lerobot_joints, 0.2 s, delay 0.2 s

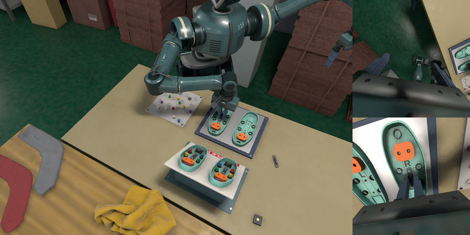R joints 83 38 -81 110 -93 97 -62, 419 -131 34, 0 0 -100, -73 -69 0, 13. L joints -31 139 39 78 131 -96 19, 471 342 271, -1 -1 -100, 0 -100 1, 110. Torso joints 261. Base. Camera 1048 -539 897, -61 18 -77, 29 96 -1
{"right_j1.pos": 83.1, "right_j2.pos": 38.4, "right_j3.pos": -80.6, "right_j4.pos": 110.1, "right_j5.pos": -93.3, "right_j6.pos": 96.7, "right_j7.pos": -62.3, "right_grip.pos": 12, "left_j1.pos": -30.6, "left_j2.pos": 138.7, "left_j3.pos": 38.9, "left_j4.pos": 77.6, "left_j5.pos": 130.5, "left_j6.pos": -96.0, "left_j7.pos": 18.8, "left_grip.pos": 100, "t1.pos": 260.8, "forward.pos": 0.0, "left.pos": 0.0, "turn_left.pos": 0.0}

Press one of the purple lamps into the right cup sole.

{"right_j1.pos": 84.7, "right_j2.pos": 38.2, "right_j3.pos": -79.3, "right_j4.pos": 110.0, "right_j5.pos": -91.3, "right_j6.pos": 98.5, "right_j7.pos": -62.0, "right_grip.pos": 12, "left_j1.pos": -30.5, "left_j2.pos": 138.7, "left_j3.pos": 38.9, "left_j4.pos": 77.6, "left_j5.pos": 130.5, "left_j6.pos": -96.0, "left_j7.pos": 18.8, "left_grip.pos": 100, "t1.pos": 260.9, "forward.pos": -0.1, "left.pos": 0.1, "turn_left.pos": 0.0}
